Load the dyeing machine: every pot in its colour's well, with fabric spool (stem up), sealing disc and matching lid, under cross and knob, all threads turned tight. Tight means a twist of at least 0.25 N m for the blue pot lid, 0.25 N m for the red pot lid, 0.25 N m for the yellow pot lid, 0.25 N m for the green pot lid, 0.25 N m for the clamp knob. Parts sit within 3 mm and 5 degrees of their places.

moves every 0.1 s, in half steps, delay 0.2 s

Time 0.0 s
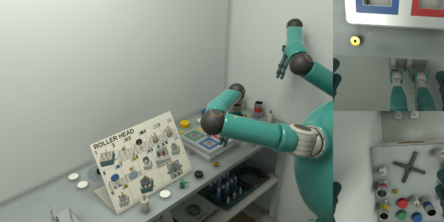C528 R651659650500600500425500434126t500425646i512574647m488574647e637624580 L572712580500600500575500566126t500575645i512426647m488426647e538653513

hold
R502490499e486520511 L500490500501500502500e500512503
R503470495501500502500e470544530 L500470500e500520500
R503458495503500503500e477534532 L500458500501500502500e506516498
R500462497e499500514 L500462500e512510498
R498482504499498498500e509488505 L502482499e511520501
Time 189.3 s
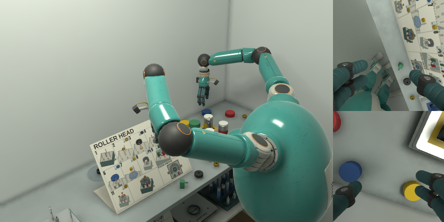C528 R547709681499600500461499408073t500454645i512545647m488545646e616641657 L486662509500600499469500595056t500537645i512464646m488464646e503623439

R527560583503492501500
R524566574501492502500
R518562550
R508552523
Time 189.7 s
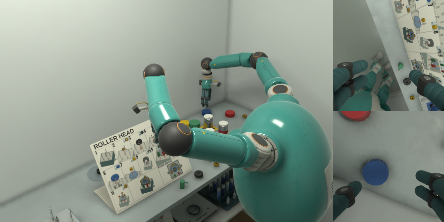C528 R553722700500600500466500406073t500454645i512545647m488545646e613649658 L486662509500600499469500595056t500537645i512464646m488464646e503623439

R502528508
hold
R500500500
hold
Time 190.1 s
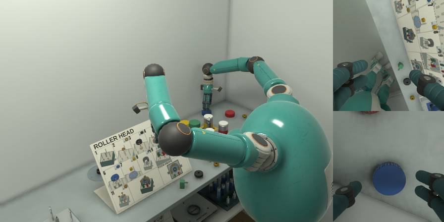C528 R554729703499600500467500406073t500454645i512545647m488545646e611653659 L486662509500600499469500595056t500537645i512464646m488464646e503623439

R500504500
R494512501500498500500
R488524502
R488534502501498497500
R492536502t500504500i500496500m500496500e478514498
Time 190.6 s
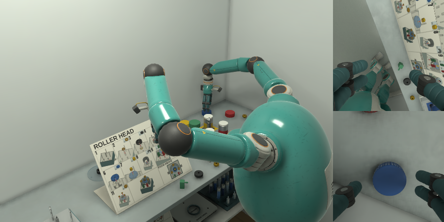C528 R553731703500600500468500405073t500454645i512545647m488545646e609655659 L486662509500600499469501595056t500537645i512464646m488464646e503623439

R498532501t500512500i500488500m500488500e487510498
R500526500t500512500m500488500
Rt500511500i500488500m500488500
R500506500t500506499i500495499m500495499
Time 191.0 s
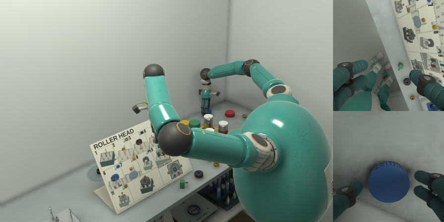C528 R552738704501600500468501405061t500461645i512539647m488538647e606657658 L486662509500600499469500595056t500537645i512464646m488464646e503623439

Rt500515497i500489498m500489498
Rt500525493i500483496m500482496
Rt500525493i500482496m500481496
Rt500525492i500480495m500480495
Rt500523494i500481496m500481496
Rt500521494i500482496
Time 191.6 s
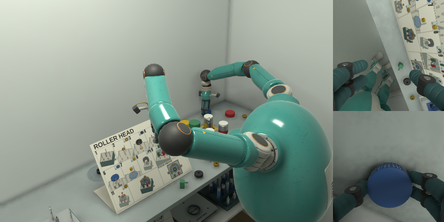C528 R552739704501600500468501405049t500467645i512533647m488533646e606658658 L486662509500600499469501595056t500537645i512464646m488464646e503623439

Ri500483496m500482496
Rt500520494m500483496
R500498500t500519495i500484497m500483497
R500478500
R499456498500496500500m500484497
R497438486498476501500
R498434471498452501500
R496438459498428501500
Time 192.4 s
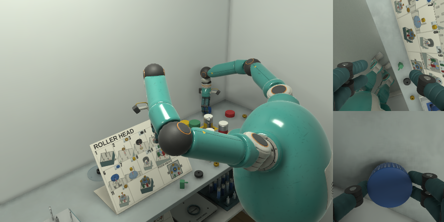C528 R551731702501600500476500403049t500467645i512533647m488533647e608654658 L486662509500600499469501595056t500537645i512464646m488464646e503623439

R495448448498412501500
R495452444498406501500
R496452443496404502500t500518496i500485497
R496450443496404500500e522474495
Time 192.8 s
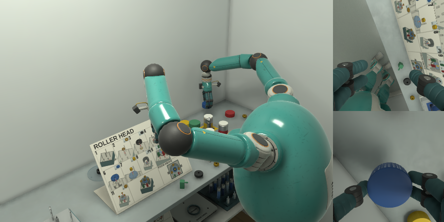C528 R551719692500600501536501407049t500467645i512533647m488533647e616647658 L486662509500600499469501595056t500537645i512464646m488464646e503623439

R496452446496404500500e515474494
R493452445496404502500
R495454444496404502500
R496458443496404502500
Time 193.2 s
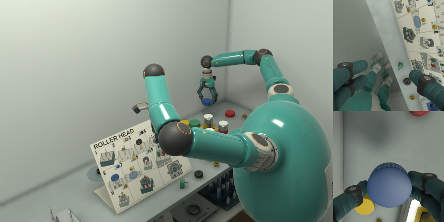C528 R550708679500600500589500454049t500467645i512533647m488533647e620642657 L486662509500600499469501595056t500537645i512464646m488464646e503623439

R496462443496404502500
R495466441498404501500
R494470439498404501500
R494476439496404500500e498488496
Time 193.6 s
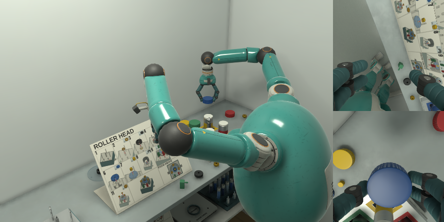C528 R549700667499600500597501525049t500467645i512533647m488533647e623640656 L486662509500600499469501595056t500537645i512464646m488464646e503623439

R494480439496406500500
R494482438496404502500
R495488437496404502500
R495492437496404500500
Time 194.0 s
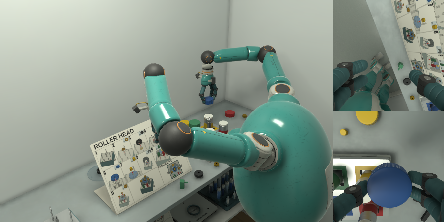C528 R548695653500600499556501583049t500467645i512533647m488533647e622638656 L486662509500600499469501595056t500537645i512464646m488464646e503623439

R496494434496404500500e486494499
R496496434495404503500e487492498
R494496435495404503500
R493498433496404502500
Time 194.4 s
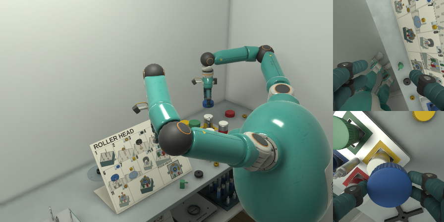C528 R547694639500600499487502599049t500467645i512533647m488533647e619637655 L486662509500600499469501595056t500537645i512464646m488464646e503623439

R495504432496404502500
R495506432496404502500
R495508432496404502500e467500497
R495510432496406502500e464500497
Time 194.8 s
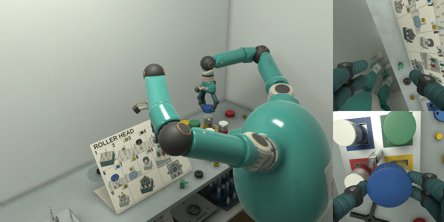C528 R545694624501600498424502565049t500467645i512533647m488533647e613638655 L486662509500600499469501595056t500537645i512464646m488464646e503623439

R495510432495406503500e459506495
R495512432495404503500e452508492
R496514434496410502500e452508492
R497512447496430502500e459508492
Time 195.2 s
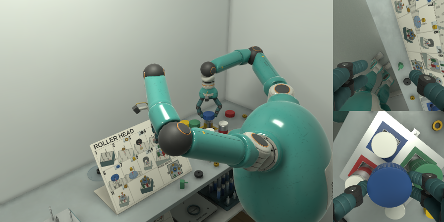C528 R544697609501600498400501498049t500467645i512533647m488533647e604639654 L486662509500600499469501595056t500537645i512464646m488464646e503623439

R497510465497452499500e472506495
R498504483498476501500
R500500496
hold
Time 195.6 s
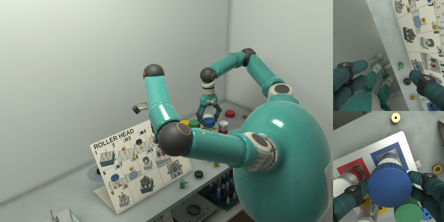C528 R543699601501600498408500461049t500467645i512533647m488533647e597640653 L486661509499600499469500595056t500537645i512464646m488464646e503623439

R500500500499500498500
hold
R500498500500500500500
R500500500
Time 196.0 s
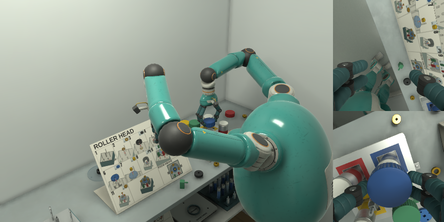C528 R544699601502600498408501460049t500467645i512533647m488533647e597640653 L486662509500600499469501595056t500537645i512464646m488464646e503623439

R502508499501494502500
R504516498502486504500
R504524498503478505500
R504528498503476505500
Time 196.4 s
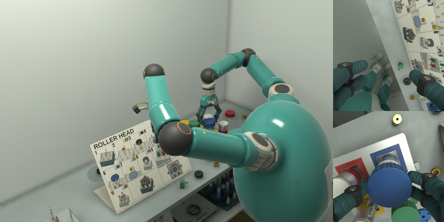C528 R544701600500600498410500456049t500467645i512533647m488533647e597641653 L486662509500600499469501595056t500537645i512464646m488464646e503623439

R504526498502484504500
R501520497501494502500
R500520500500498500500
R500520500
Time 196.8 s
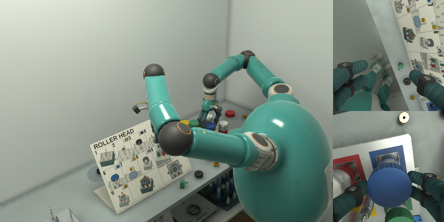C528 R544706600498600500416498445049t500467645i512533647m488533647e597644654 L486662509500600499469501595056t500537645i512464646m488464646e503623439

R500518500
R500516500
R500512500
hold
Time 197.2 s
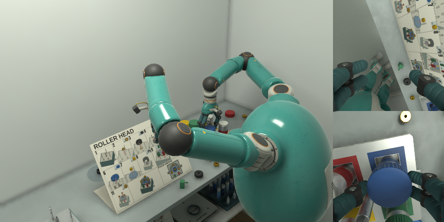C528 R544710600498600500416498445049t500467645i512533647m488533646e596646654 L486662509500600499469501595056t500537645i512464646m488464646e503623439

hold
R500504500500532500500
R500504500500568500500e502492499
R500504500500594500500
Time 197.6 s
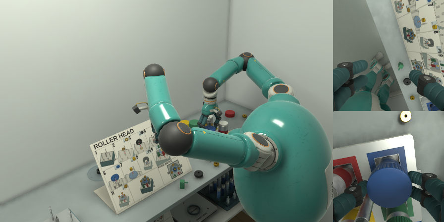C528 R544710600498600500412498453049t500467645i512533647m488533646e596646654 L486662509500600499469501595056t500537645i512464646m488464646e503623439

R500504500500606500500
R500504500500612500500
R500504500501614502500e499490498
R499504498501616502500
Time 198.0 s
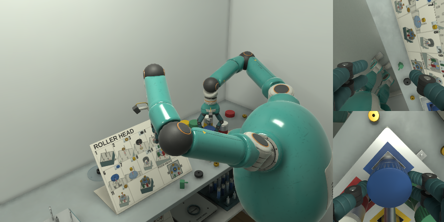C528 R544710600497600500403497525049t500467645i512533647m488533646e597644654 L486662509500600499469501595056t500537645i512464646m488464646e503623439

R499504498500616500500
R499504498500614500500e495492496
R499504498500614500500
R499504498501614502500
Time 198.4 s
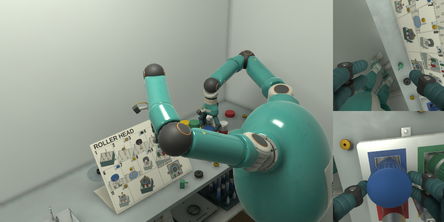C528 R544710599496600501455497589049t500467645i512533647m488533646e596642653 L486662509500600499469501595056t500537645i512464646m488464646e503623439

R499504498501614502500e493492495
R497504499500614500500
R497504499500614500500
R497504499500614500500e494492494
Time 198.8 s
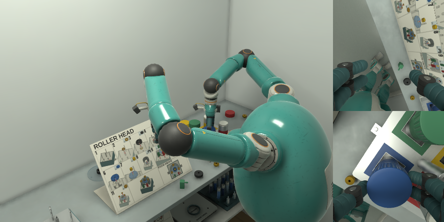C528 R544710599496600502537499593049t500467645i512533647m488533646e595641653 L486662509500600499469501595056t500537645i512464646m488464646e503623439

R498504501500614500500
R498504501500614500500
R498504501500614500500e495490496
R496504502502614499500
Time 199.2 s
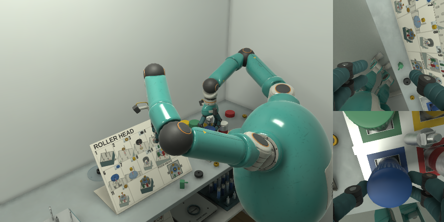C528 R544710599497600502594502534049t500467645i512533647m488533646e595639652 L486662509500600499469501595056t500537645i512464646m488464646e503623439

R498504501502614499500
R498504501501614502500
R499504503501614502500
R499504503500614500500e504488498
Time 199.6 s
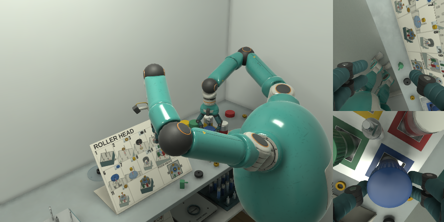C528 R544711600499600502588502452049t500467645i512533647m488533646e595638651 L486662509500600499469500595056t500537645i512464646m488464646e503623439

R499504503500614500500
R499504503501614502500
R499504503501612502500
R499504503500604500500
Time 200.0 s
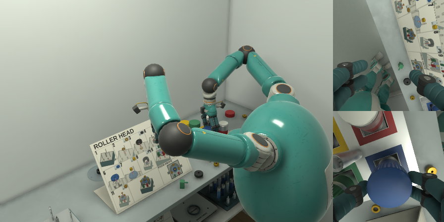C528 R544711600499600501522501402049t500467645i512533647m488533646e595636651 L486662509500600499469501595056t500537645i512464646m488464646e503623439

R499504503500590500500e504490498
R499504503500554500500
R499504503500520500500
hold
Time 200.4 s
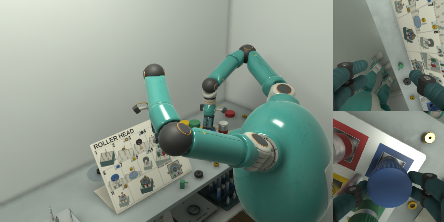C528 R544711600498600500462499408049t500467645i512533647m488533646e596634651 L486662509500600499469501595056t500537645i512464646m488464646e503623439

hold
Rt500514497i500489498m500489498
R499504503500498500500t500505499i500496499m500496499
Rt500499500i500501500m500501500
R499504503500496500500t500498500i500502500m500502500
R498504501502470499500t500497500i500503500m500503500
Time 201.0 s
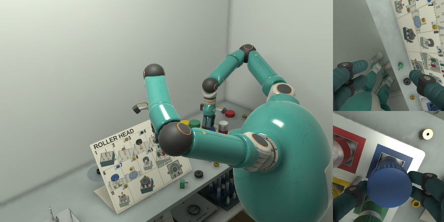C528 R544711600498600500460499408050t500466645i512534647m488534646e596634651 L486662509500600499469500595056t500537645i512464646m488464646e503623439

R498502501503438501500t500496500i500504500m500504500
R498498501500414500500t500493500i500505500m500506500
R499498498500402500500t500495500m500504500e498504501
R499500498500396500500t500497500i500502500m500502500
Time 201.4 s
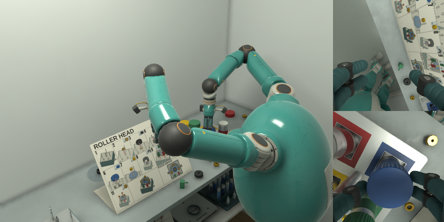C528 R544711600498600501490501400058t500463645i512538647m488537646e596636651 L486662509500600499469501595056t500537645i512464646m488464646e503623439

R499500498500394500500
R500500500500392500500e502506504
R500500500497392499500
R499498498497394499500
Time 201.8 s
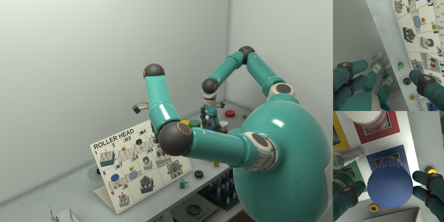C528 R543711600498600502563502423064t500459645i512540647m488540646e595637651 L486662509500600499469501595056t500537645i512464646m488464646e503623439

R499500498500394500500e499506503
R502500499500394500500
R502500499500394500500
R500500500499394498500e499508503
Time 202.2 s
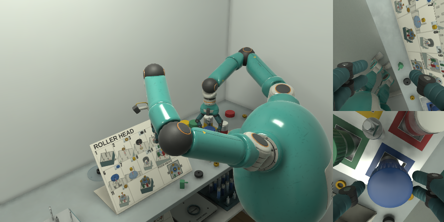C528 R543711600498600501600502492064t500459645i512540647m488540646e595639652 L486662509500600499469501595056t500537645i512464646m488464646e503623439

R499500498499394498500
R499500498499394498500e499504503
R502502499500394500500
R502500499500394500500
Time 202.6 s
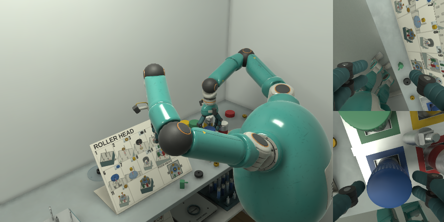C528 R544711599498600501575501566064t500459645i512540647m488540646e595640652 L486662509500600499469500595056t500537645i512464646m488464646e503623439

R502500499499396498500e502504504
R500500500499402498500
R500500500500416500500t500504500i500496500m500496500
R500500500500452500500t500507500i500493500m500493500
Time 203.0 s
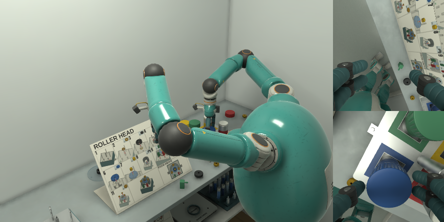C528 R544711599498600502507498600064t500459645i512540647m488540646e595642653 L486662509500600499469501595056t500537645i512464646m488464646e503623439

R500500500500484500500i500495500m500495500
Rt500502500
R500500500500504500500i500495500m500495500
R501500502500530500500
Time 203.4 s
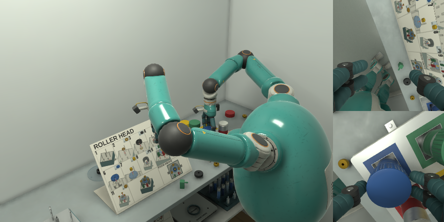C528 R544711599498600502476498597054t500464645i512535647m488535646e595642653 L486662509500600499469501595056t500537645i512464646m488464646e503623439

R500500500500562500500i500495500m500500501
R500502500500586500500t500510498i500495499m500494499e501490497
R500502500500600500500t500521495i500488497m500486497
R500500500500606500500t500527492i500481495m500479495
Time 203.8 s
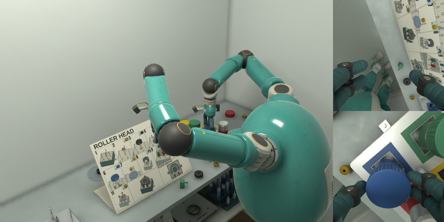C528 R544711600498600502508498600053t500463645i512532647m488535647e595642653 L486662509500600499469501595056t500537645i512464646m488464646e503623439

R500500500500606500500t500525493
R500500500501606502500i500480495m500479495e501488497
R500500500501608502500t500523494i500481495
R499500498501608502500t500521495i500482496m500480496
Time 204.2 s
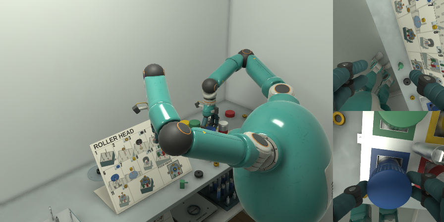C528 R544711600498600501576500565049t500467645i512532646m488534647e595640652 L486662509500600499469501595056t500537645i512464646m488464646e503623439

R499500498501608502500t500520495i500483496m500481496
R497500499501606502500m500482496e501490497
R498500501499606503500t500520495i500484496
R498500501499608503500t500519495
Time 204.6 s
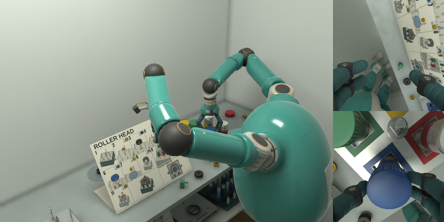C528 R544711600498600501600502490049t500467645i512532646m488534647e595638652 L486662509500600499469501595056t500537645i512464646m488464646e503623439

R500500500500608500500e501490497
R498500501500608500500
R498500501501608502500
R499500503503608501500e501488497
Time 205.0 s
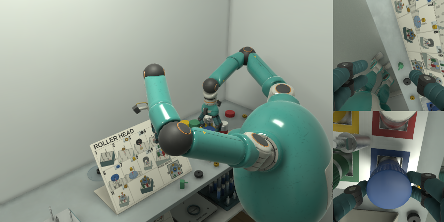C528 R544711600498600500562502422049t500466645i512531646m488534647e596637651 L486662509500600499469501595056t500537645i512464646m488464646e503623439

R499500503503606501500
R498500501501598502500
R498502501501584502500
R499500503500550500500
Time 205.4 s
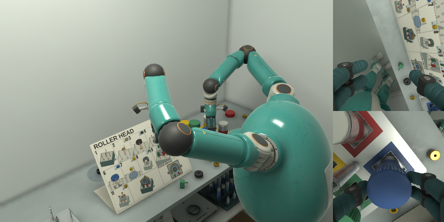C528 R544711600497600501488501401049t500466645i512531646m488534647e596635651 L486662509500600499469501595056t500537645i512464646m488464646e503623439

R499500503500518500500
hold
hold
R500500500502498499500t500515497i500489498m500487498
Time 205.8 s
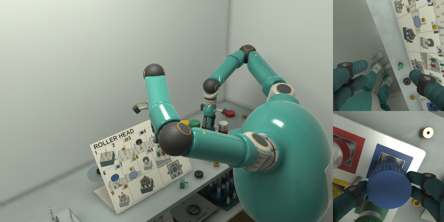C528 R544711600497600501458499409049t500466645i512531646m488533647e596635651 L486662509500600499469501595056t500537645i512464646m488464646e503623439

Rt500505499i500496499m500496499
Rt500499500i500501500m500501500
R498500501500494500500t500498500i500502500m500502500
R498500501500466500500t500497500i500503500m500503500
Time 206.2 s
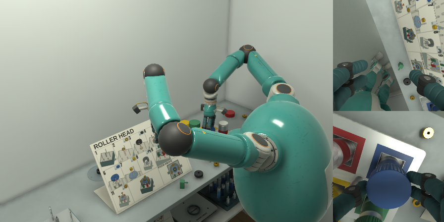C528 R544711600497600501459500409051t500465645i512532646m488534647e596635651 L486662509500600499469501595056t500537645i512464646m488464646e503623439

R498500501500434500500t500497500i500504500m500504500e500500500
R498502501500408500500t500495500i500506500m500505500
R500500500500392500500i500506500
R500500500500384500500t500498500m500502500e498508501
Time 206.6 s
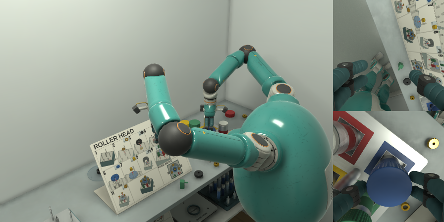C528 R544711600497600501502501400059t500461645i512537646m488538647e596635651 L486662509500600499469501595056t500537645i512464646m488464646e503623439

R499500498500382500500i500501500
R499500498499382498500
R500500500501382497500e496506502
R499500498500382500500
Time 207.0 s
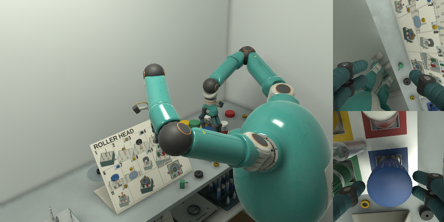C528 R544711600497600501578502437064t500459645i512540646m488540647e596638652 L486662509500600499469501595056t500537645i512464646m488464646e503623439

R499500498500382500500
R500500500500384500500e498506501
R500500500499382498500
R502500499499382498500
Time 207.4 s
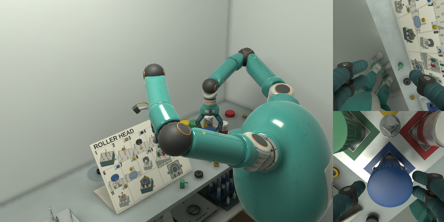C528 R544711600498600501598502520064t500459645i512540646m488540647e595639652 L486662509500600499469501595056t500537645i512464646m488464646e503623439

R501500497500382500500e498506501
R500502500500382500500
R500500500499384498500
R502500499499384498500e501506502
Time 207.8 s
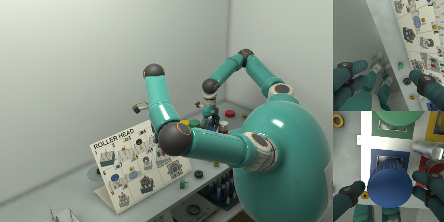C528 R544711600498600502547500589064t500459645i512540646m488540647e595641652 L486662509500600499469500595056t500537645i512464646m488464646e503623439

R502500499500384500500
R500500500500392500500
R500502500499408498500t500504500i500496500m500496500
R500500500500446500500t500507500i500493500m500494500
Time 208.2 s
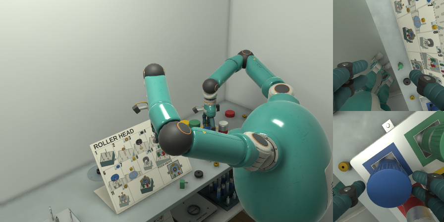C528 R544711599498600502464497593064t500459645i512540646m488540647e595643653 L486662509500600499469501595056t500537645i512464646m488464646e503623439

R500500500500482500500i500495500
Rt500502500m500497500
R500500500500504500500i500495500m500495500e502492499
R500500500500534500500m500499500e502490499
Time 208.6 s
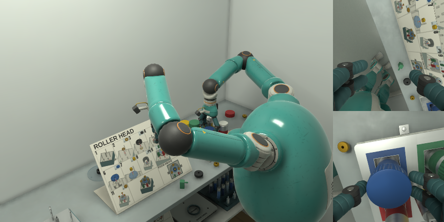C528 R544711599498600502443497582054t500464646i512535646m488535647e595644653 L486662509500600499469501595056t500537645i512464646m488464646e503623439

R500500500500568500500i500495500
R500500500500594500500t500510498i500495499m500493499
R500500500501610502500t500520495i500488497m500485497
R500500500501616502500t500528491i500482495m500478494e501488497
